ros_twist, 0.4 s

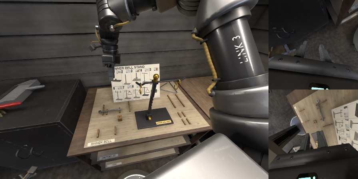R 531 -77 1139, -10 12 -99, 91 -38 -14, 24. L 367 430 727, 46 9 -88, -74 -50 -44, 42. Base. Head -23 41. Camera 127 -32 1396, 69 -29 -66, -39 -92 0

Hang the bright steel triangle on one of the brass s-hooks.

right_twist: {linear: {x: 0.028, y: -0.219, z: -0.098}, angular: {x: -0.10, y: -0.13, z: -0.51}}
right_gripper: {position: 0.024}
left_twist: {linear: {x: 0.000, y: 0.000, z: 0.000}, angular: {x: 0.00, y: 0.00, z: 0.00}}
left_gripper: {position: 0.042}
cmd_vel: {linear: {x: 0.000, y: 0.000}, angular: {z: 0.000}}
head: {pan: 0.00, tilt: 0.00}
